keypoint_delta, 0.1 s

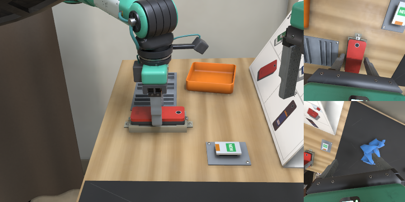R 198 238 370, 0 100 0, 47 0 -88, 110. L -7 414 663, 0 100 1, -7 2 -100, 63. Camera 452, -2 51 86, 100 5 0

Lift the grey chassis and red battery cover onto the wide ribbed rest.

R500500500500500500500500500 L501505500500501500498501500
